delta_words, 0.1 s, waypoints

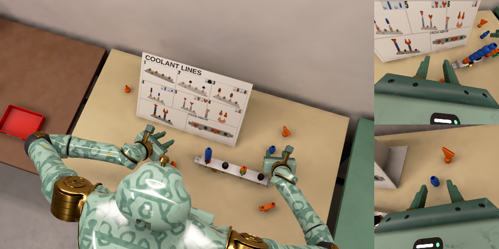R 312 1598 532, 4 72 70, 100 0 -6, 49. L -97 1515 566, 54 65 54, 70 1 -72, 34. Base. Camera 1663, -1 93 38, 100 1 0

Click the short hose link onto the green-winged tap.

R left 5 down 28 away 15 L right 0 tipaway 0 B500500500
